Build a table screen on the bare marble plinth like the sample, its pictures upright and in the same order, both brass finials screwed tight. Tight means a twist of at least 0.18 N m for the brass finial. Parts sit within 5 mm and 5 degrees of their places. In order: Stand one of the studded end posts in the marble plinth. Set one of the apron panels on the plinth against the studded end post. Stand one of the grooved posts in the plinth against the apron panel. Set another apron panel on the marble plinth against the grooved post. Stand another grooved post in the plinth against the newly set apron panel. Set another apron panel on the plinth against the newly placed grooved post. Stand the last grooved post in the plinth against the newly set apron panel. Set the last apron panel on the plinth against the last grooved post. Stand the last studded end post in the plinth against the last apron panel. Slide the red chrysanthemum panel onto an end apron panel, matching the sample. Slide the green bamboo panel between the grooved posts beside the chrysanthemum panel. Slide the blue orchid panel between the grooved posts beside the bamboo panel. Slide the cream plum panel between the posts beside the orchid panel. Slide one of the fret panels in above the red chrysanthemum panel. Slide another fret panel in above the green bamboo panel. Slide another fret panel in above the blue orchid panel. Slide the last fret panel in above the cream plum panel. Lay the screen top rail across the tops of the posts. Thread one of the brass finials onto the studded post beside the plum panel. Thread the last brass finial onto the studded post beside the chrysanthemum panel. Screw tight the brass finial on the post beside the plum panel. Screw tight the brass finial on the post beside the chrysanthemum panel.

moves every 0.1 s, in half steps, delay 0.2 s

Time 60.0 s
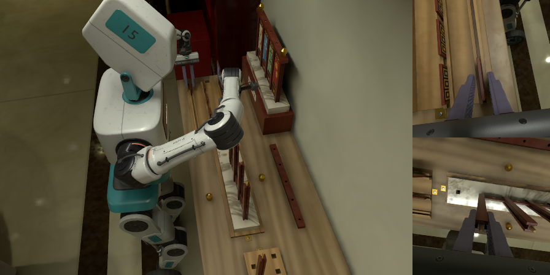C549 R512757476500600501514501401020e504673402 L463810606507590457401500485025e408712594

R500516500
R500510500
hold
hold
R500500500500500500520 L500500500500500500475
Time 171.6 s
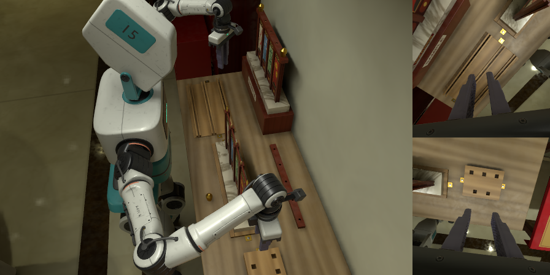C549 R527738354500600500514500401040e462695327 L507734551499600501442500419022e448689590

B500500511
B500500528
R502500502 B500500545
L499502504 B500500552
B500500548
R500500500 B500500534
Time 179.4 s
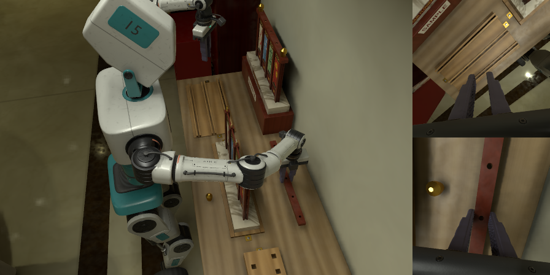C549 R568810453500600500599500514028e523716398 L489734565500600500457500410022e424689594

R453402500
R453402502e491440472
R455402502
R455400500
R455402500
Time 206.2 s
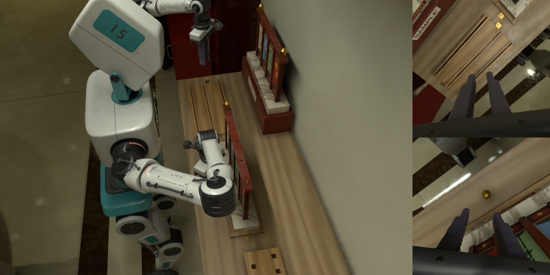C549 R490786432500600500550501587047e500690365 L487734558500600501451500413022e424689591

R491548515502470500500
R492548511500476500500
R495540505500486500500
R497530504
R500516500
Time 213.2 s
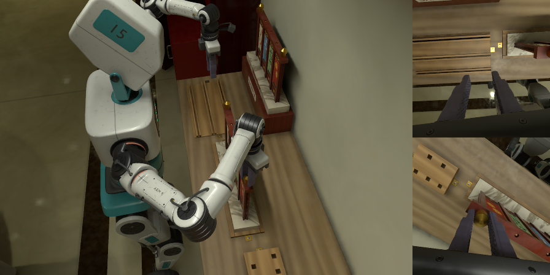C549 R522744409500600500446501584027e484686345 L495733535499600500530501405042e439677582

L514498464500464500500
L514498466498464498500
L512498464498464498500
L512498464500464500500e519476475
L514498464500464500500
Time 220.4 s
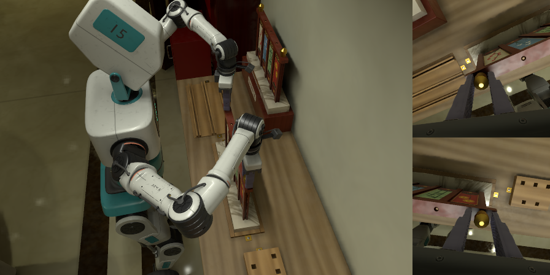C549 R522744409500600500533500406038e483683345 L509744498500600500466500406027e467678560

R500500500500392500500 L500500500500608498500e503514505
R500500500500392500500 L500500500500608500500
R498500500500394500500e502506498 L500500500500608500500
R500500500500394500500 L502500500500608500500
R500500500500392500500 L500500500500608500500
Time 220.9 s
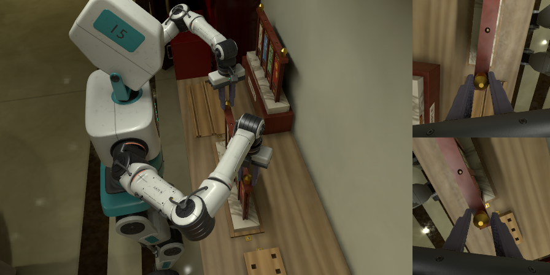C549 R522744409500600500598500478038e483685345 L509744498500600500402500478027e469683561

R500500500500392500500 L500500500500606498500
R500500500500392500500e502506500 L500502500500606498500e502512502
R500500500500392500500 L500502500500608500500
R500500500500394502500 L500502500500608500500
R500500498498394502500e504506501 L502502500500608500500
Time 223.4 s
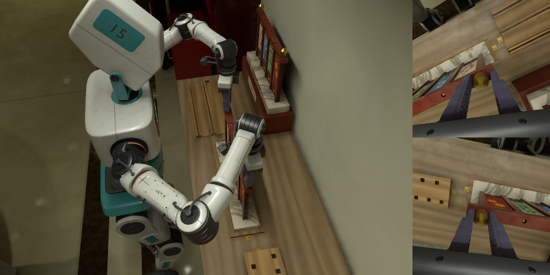C549 R522744409500600500502500600027e485689345 L509744498500600500499500600038e471691561

R500500500500606500500e496486501 L500500500500394500500
R500500502500606500500 L500500500498394500500
R500500502500608500500 L500500500500394500500
R500500502500608500500 L500500500500394500500
R500500500500606498500e494488501 L500500498500394500500e492478499
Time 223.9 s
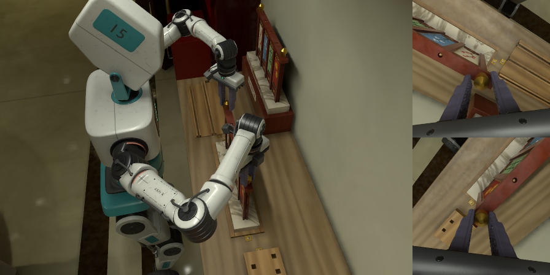C549 R522744409500600500586500552027e484686345 L509744498500600500415500553038e470686561

R500500500500606498500 L500500500500394500500
R500500500500608500500 L500500500500394500500
R502500500500608500500e496488501 L500500500500396500500
R502500500500606500500 L500500500500396500500
R500500500500606498500 L500498500500394498500
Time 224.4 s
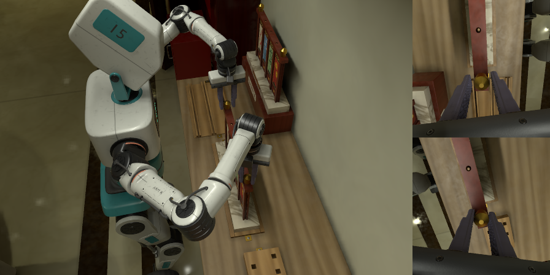C549 R522744409500600500589500455027e483684345 L509745498500600500409500458038e468681560

R500500500500608498500e494488501 L500500500500394498500e490476496
R500500500500608500500 L500500500500394500500
R500500500500608500500 L500500500500394500500
R500500500500608500500 L502500500500394500500
R500500500500606500500e493484503 L500500500500394500500e489476494
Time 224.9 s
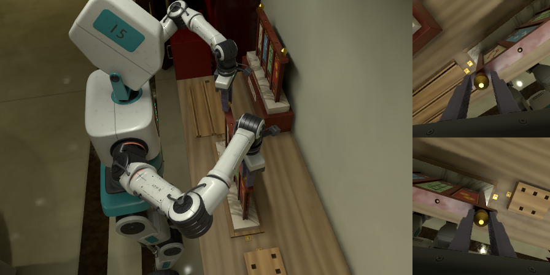C549 R522744409500600500510500401027e482681346 L509744498500600500486500401038e466676559

R500500500500606500500 L500500500498394500500
R500500500500608500500 L500500500500394500500
R500500500500608500500 L500500500500394500500
R500500500500606500500e493482505 L500500500500394500500e488470488
R500500500500606500500 L500500500500394500500
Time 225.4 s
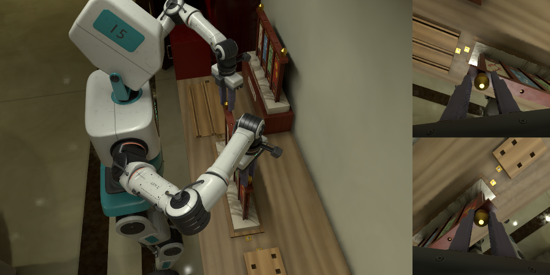C549 R522744409500600500422500438027e481678346 L509744498500600500575500434038e464670557

R500500500500584500500 L500498500500418500500
R500500500500542500500 L500500500500462500500
hold
L500500500500500500500
hold
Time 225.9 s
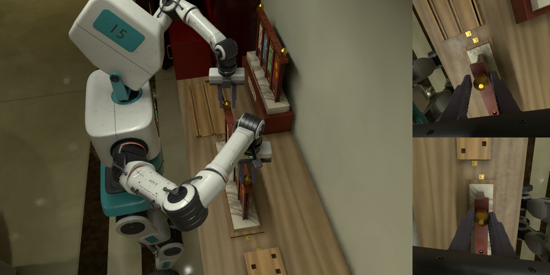C549 R522744409500600500400500502027e480675347 L509744498500600500600500495038e462665555

R500500500500498500511 L500500500500500500462
hold
R500500500500500500500
hold
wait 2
R500500500500476500500 L500500500500524500500
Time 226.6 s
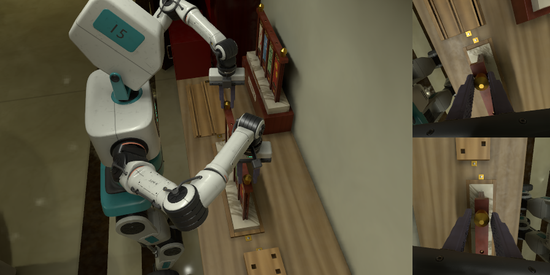C549 R522744409500600500400500501038e480675347 L509744498500600500600500495027e462665555

R500500500500434500500 L500500500500568500500
R502500500500404500500e505510497 L500500500500598500500
R500500500500394500500 L500500500500606500500
R500500500500392500500 L500500500500606500500
R500500500500392500500 L500500500502606500500
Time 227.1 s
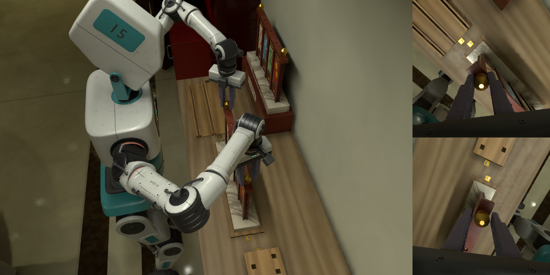C549 R522744409500600500418500442038e481677346 L509744498500600500578500437027e464670558

R500500500500394500500e502510498 L500500500502606500500
R500500500500394500500 L500500500500608500500e505516505
R500500500500392500500 L498500502500608500500
R500500500500392500500 L500500500500608500500
R500500500500394500500 L500500500500608500500
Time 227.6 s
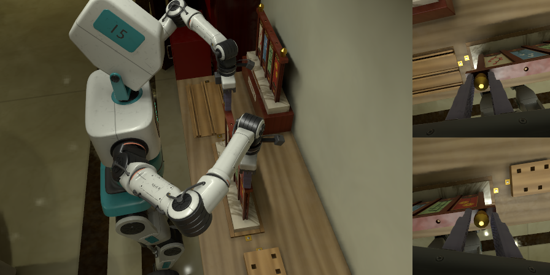C549 R522744409500600500505500400038e482681346 L509744498500600500489500401027e466676560

R500500500500394500500e502506498 L500500500500606500500
R498500500500392502500 L500500500500606500500
R500500500500392500500 L500500500500608500500
R500502500500394500500 L500500500500608498500
R500500500500394500500e502506500 L500500500500608498500e504512503
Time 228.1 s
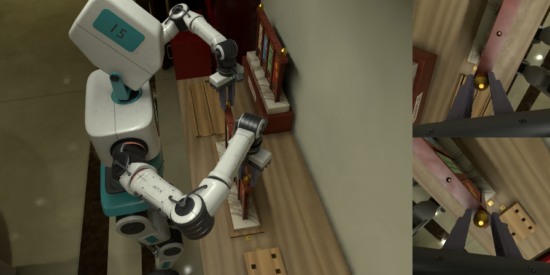C549 R522744409500600500582500443038e483683345 L509744498500600500415500447027e468681561

R500500500500392500500 L500500500500608498500
R500500500500392500500 L502500500500606500500
R500500500500394502500 L502500500500606500500
R500500500500394502500e502504500 L500500500500608498500
R500500500500392500500 L500500500500608498500
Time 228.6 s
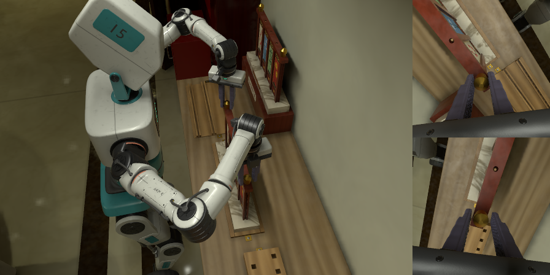C549 R522744409500600500592500538038e484686345 L509744498500600500410500544027e470686561

R500500500500392500500 L500500500500608498500e502510502
R500500500500394500500 L500500500500608500500
R500500500500394500500 L502500500500608500500
R500500500500392500500e502504500 L500500500500606500500
R500500500500392500500 L500500500500606500500
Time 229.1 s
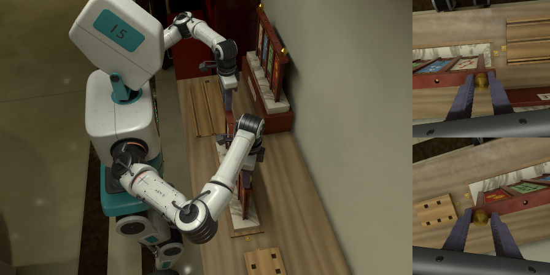C549 R522744409500600500508500600038e485689345 L509745498500600500499500600027e471691561

R500500500500418500500 L500500500500584500500
R500500500500460500500 L500500500500542500500
R500500500
hold
hold
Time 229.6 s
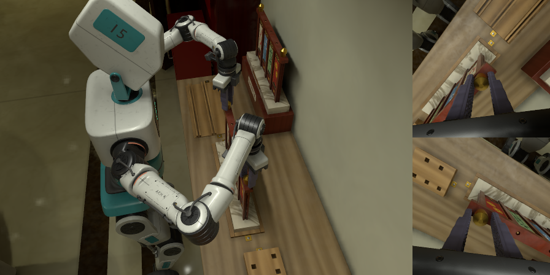C549 R522744409500600500451500587038e485690345 L509745498500600500555500584027e472694561

R500500500500500500462 L500500498500500500511
hold
hold
L500500500
hold
hold
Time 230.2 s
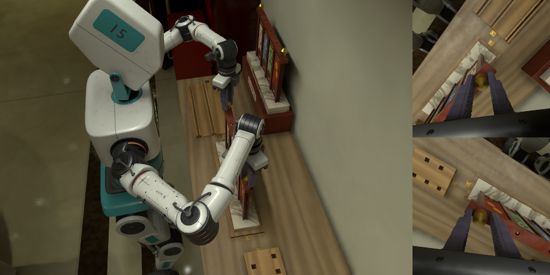C549 R522744409500600500451500587027e485690345 L509745498500600500555500584035e472694561

R500500500500524500500 L500500500500476500500
R500500500500566500500 L500500500500432500500e496488501
R500500500500596500500e496488501 L500500500500402500500
R500500500500606500500 L500500500500394500500
R500500500500608500500 L500500500500394500500
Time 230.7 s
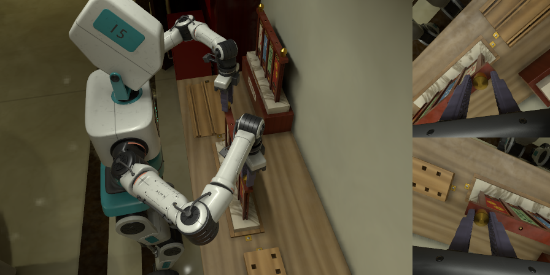C549 R522744409500600500481500598027e485689345 L509745498500600500524500597038e471692561

R500500500500608500500 L500500500500394500500e494480501
R500500500500608500500 L500500500500392500500
R500500500500606500500e496488501 L500498500500392500500
R500500500500606500500 L500500500500394500500
R500500500500608500500 L500500502500394500500
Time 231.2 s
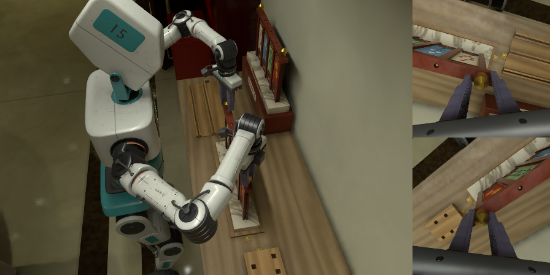C549 R522744409500600500566500575027e485688345 L509745498500600500439500579038e470688561

R500500500500608500500e496488501 L500500500498392500500e492480501
R500500502500606500500 L500500500498392500500
R500500502500606500500 L500500500500392500500
R500500500500608500500 L500500500500394500500
R500500500500608500500e494488499 L500500500500394500500
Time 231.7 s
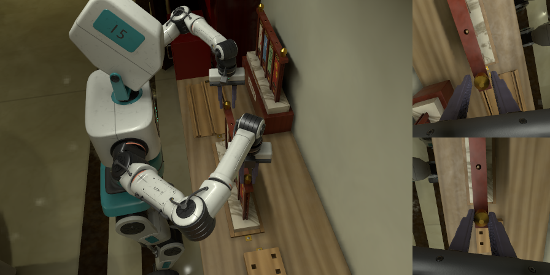C549 R522744409500600500599500485027e484685345 L509745498500600500400500491038e469684561

R500500500500608498500 L500500500500392500500
R500500500500606498500 L500500500500392500500e493476495
R500500500500606500500 L500500500500394500500
R500500500500608500500e493484503 L500500500500394500500
R500500500500608500500 L500500500500392500500
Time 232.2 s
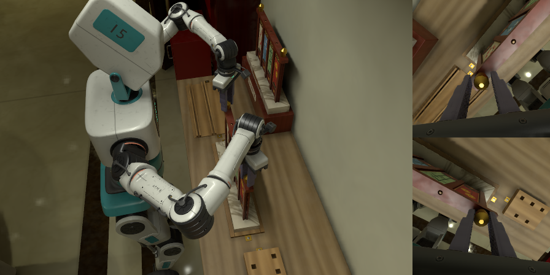C549 R522744409500600500531500405027e482682346 L509745498500600500464500407038e467677560

R500500500500606500500 L500500500500392500500
R502500500500606500500 L500498498500394500500e490472490
R502500500500608500500 L500500500500394500500
R500500500500608498500e493484503 L500500500500392500500
R500500500500606498500 L500500500500392500500
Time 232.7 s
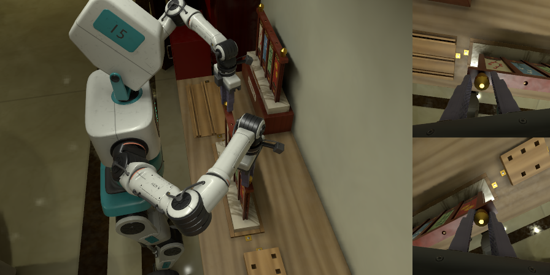C549 R522744409499600500444500417027e481679346 L509745498500600500551500414038e465673558

R500500500500606498500 L500500500500394500500
R502500500500584500500 L500500500500418500500
R502500500500542500500 L500500500500460500500
L500500500
hold
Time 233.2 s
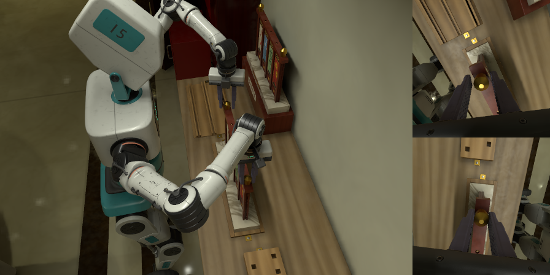C549 R522745409499600500400499499027e480676347 L509745498500600500600500494038e462666556

hold
R500500500500500498511 L500500500500500500462
hold
hold
hold
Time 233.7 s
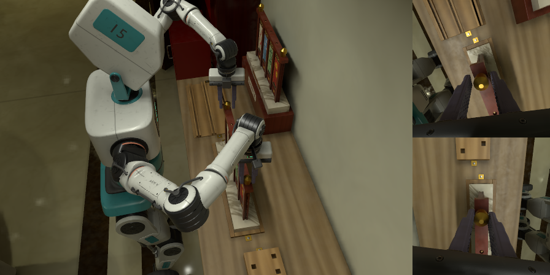C549 R522745409500600500400500501027e480676347 L509745498500600500600500495038e462666556

hold
hold
R500500500500476500500e498496502 L500500500500524500500
R500500500500432500500 L500500500502566500500
R500500500500402500500 L500500500502596500500
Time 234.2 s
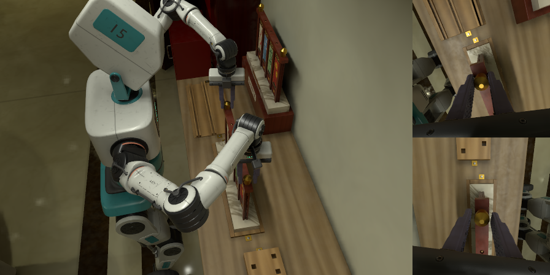C549 R522745409500600500400500499038e480676347 L509745498500600500600500493027e462666556

R500502500500394500500 L500500500500606500500e509520510
R500500500500394500500 L500500500500608500500
R500500500500394500500 L500500500500608500500
R500500498500394500500e504510499 L500500500500608500500
R500500500500392500500 L500500500500606500500
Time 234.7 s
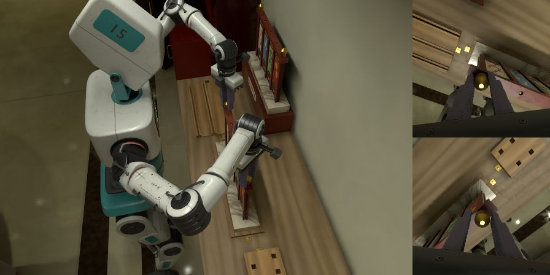C549 R522744409500600500448500415038e482680346 L509745498500600500547500412027e465673559

R500500500500392500500 L500500500500606500500
R498500500500394500500e502508498 L500500500500608500500
R500500500500394500500 L500500500502608500500
R500500500500392500500 L500500500502608500500e506514501
R500500500500392500500 L500500502500608500500
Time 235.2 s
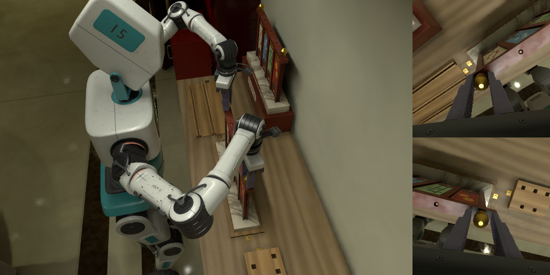C549 R522744409500600500535500406038e482682346 L509745498500600500459500409027e467679560

R500500500500394500500 L500500502500606500500
R500500500500394500500e504506501 L500500500500606498500
R500500500500394500500 L500500500500608498500
R500500500500392500500 L500500500500608498500
R500502500500392502500e504508501 L502500500500608500500e504512501
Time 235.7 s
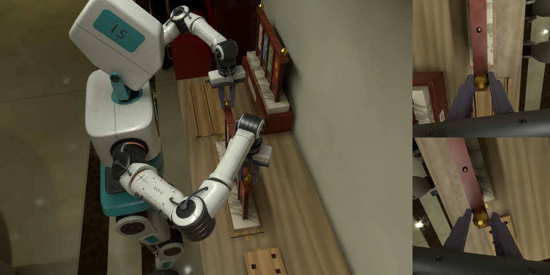C549 R522744409500600500599500489038e484685345 L509745498500600500400500495027e469685561

R500500500500394502500 L502500500500608500500
R500498500500394500500 L500500500500608498500
R500500500500392500500e502508498 L500500500500606498500
R498502500500392500500 L500500500500606500500
R500500500500394500500 L500500498500608500500
